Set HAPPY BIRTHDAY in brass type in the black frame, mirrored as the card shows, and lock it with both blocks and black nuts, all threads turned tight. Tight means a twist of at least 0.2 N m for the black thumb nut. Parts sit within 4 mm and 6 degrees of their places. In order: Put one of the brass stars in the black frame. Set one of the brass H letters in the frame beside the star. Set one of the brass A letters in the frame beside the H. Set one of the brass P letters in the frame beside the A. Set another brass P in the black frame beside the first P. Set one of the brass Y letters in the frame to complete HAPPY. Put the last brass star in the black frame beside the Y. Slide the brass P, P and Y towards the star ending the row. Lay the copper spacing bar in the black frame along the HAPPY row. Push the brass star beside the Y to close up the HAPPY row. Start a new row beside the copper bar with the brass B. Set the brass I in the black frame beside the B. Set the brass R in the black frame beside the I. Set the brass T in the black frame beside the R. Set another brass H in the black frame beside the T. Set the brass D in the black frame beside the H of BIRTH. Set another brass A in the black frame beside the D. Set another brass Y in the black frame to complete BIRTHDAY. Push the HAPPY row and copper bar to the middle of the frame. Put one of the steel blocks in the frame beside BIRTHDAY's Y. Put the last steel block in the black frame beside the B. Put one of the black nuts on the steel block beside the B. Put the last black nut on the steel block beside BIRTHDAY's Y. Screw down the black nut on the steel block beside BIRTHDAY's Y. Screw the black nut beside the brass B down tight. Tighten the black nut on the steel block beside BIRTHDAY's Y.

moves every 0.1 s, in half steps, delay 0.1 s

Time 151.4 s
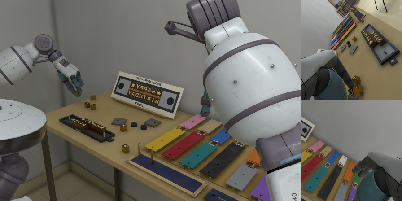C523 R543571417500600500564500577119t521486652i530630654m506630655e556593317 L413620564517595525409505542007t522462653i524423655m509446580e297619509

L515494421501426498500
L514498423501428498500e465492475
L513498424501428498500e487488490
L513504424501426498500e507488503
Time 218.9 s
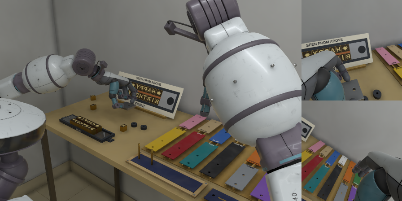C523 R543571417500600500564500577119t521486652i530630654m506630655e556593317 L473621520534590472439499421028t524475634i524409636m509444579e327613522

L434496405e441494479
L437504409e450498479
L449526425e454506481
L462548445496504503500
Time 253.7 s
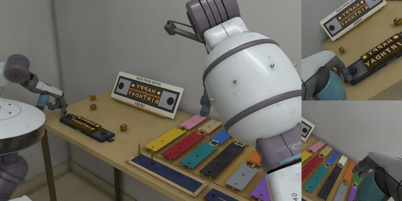C523 R543571416500600500564500577119t521486652i530630654m506630655e556593317 L398633522497600497436495424052t522492653i522393655m509446592e276620492

L497484501i499498500
L498478499i500501500
L501476498
L502484501
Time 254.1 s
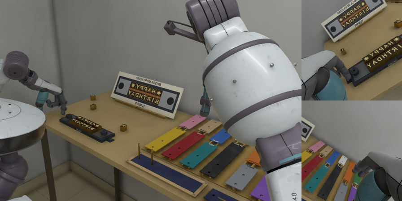C523 R543571417500600500564500577119t521486652i530630654m506630655e556593317 L398629522497600497436495424053t521492653i521392655m509446592e277620493

hold
L500500500
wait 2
Lt500502500i500497500
Lt500509501i500490501
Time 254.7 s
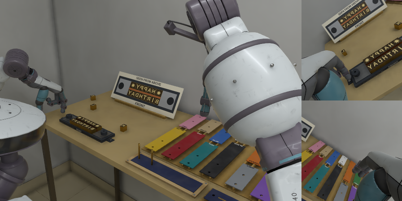C523 R543571417500600500564500577119t521486652i530630654m506630655e556593317 L398628522497600497436495424054t521493653i521391655m509446592e278620493

Lt500516500i500485500
Lt500517499i500487499
Lt500512498i500490498
hold
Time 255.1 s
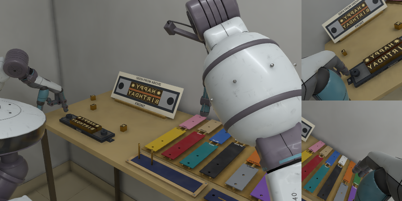C523 R543571417500600500564500577119t521486652i530630654m506630655e556593317 L398628522497600497436495424081t521512652i521374654m509446592e278620493

hold
hold
hold
L510494507501484498500t500491502i500510502
L520488514503466499500t500488502i500513502
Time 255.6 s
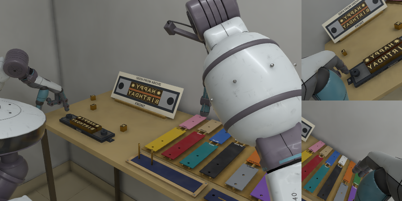C523 R543571417500600500564500577119t521486652i530630654m506630655e556593317 L398628523497600497437495423084t521514652i521371653m509446592e279619494

L533486520505450498500t500486501i500514501
L540488523507436499500t500488500i500511500e575480566
Re501502503 L544500525507428499500t500490500i500510500e591476569
L544514525508430502500t500490500i500510500e597478567
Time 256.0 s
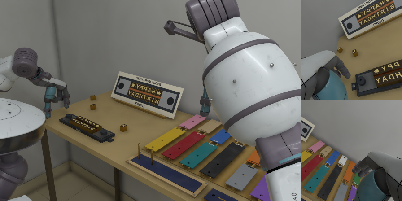C523 R543571417500600500564500577119t521486652i530630654m506630655e556592317 L405626526500600498466499406060t522498653i521388654m509446592e289617503

L536518521508446502500t500490500i500511500e582484551
L525512514505464503500t500490500i500511500e554480532
L508504506504482502500t500490500i501511500e526484514
L502500501502494501500t500491500i501510500e509492504
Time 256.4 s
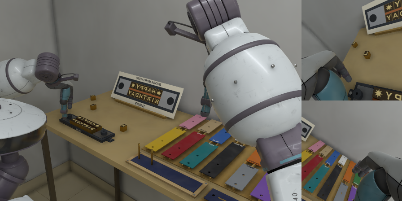C523 R543571417500600500564500577119t521486652i530630654m506630655e556593317 L412629531500600503508503400039t522484653i521403654m509446592e306612513

Lt500491500i501510500
Lt500491500i500504500
Lt500492500i500504500
Lt500499500i500503500
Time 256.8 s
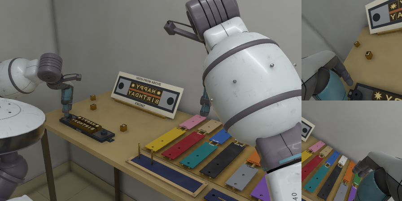C523 R543571417500600500564500577119t521486652i530630654m506630655e557593317 L412629531499600503509503400023t521473654i522413655m509446592e306612514

Lt500501500i500499500
Lt500498500i500501500
Lt500495499i500503499
Lt500498500i499500500
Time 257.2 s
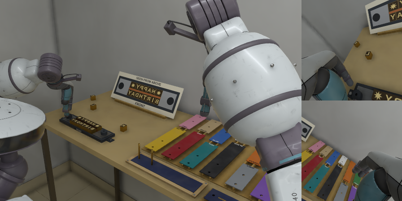C523 R543571417500600500564500577119t521486652i530630654m506630655e556593317 L412629531499600503509503400017t522469653i523416654m509446592e306612514

Lt500498500i500501500
Lt500501500i500498500
L500504500500496500500t500499500i500499500
Re500500500 L499510502501490498500t500496499i500503500m500500499e499490497
L500516500501484498500t501492498i501508499m500500496e500476496
L500518500500480500500t499500500i500499500m500500501e504466497
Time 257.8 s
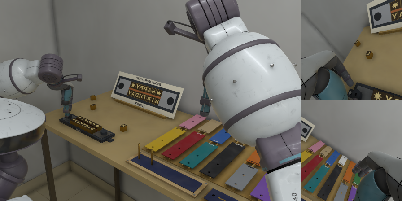C523 R543571417500600500564500577119t521486652i530630654m506630655e557593317 L412630531500600503514503401014t522466653i523417654m509446592e306610513

L500516500500482500500t500503501i500498501e504468497
L500512500500488500500t499504501e502474496
L500508500500494500500
hold
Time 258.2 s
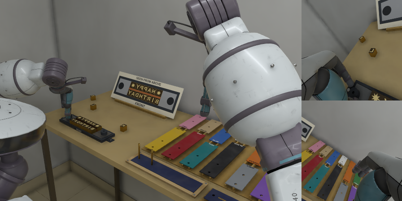C523 R543571417500600500564500577119t521486652i530630654m506630655e557593317 L412633531500600503525503403016t521467653i523416655m509446593e307604513

hold
hold
Lt500497500i500504500
L501500498500504500500t500494500i500506500
L501500498500508500500i500507500e496512500
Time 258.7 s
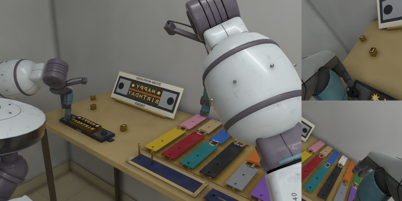C523 R543571417500600500564500577119t521486652i530630654m506630655e557593317 L412634531500600503524503403012t521465653i523419655m509446593e307605513

L500498500500514500500t500496500i501507500e490518498
L499500502500528500500t500499500i500503499
L500500500500546500500t500496499i501506498m500500498e454536481
L498500499498570499500t501492498i502509497m500501496
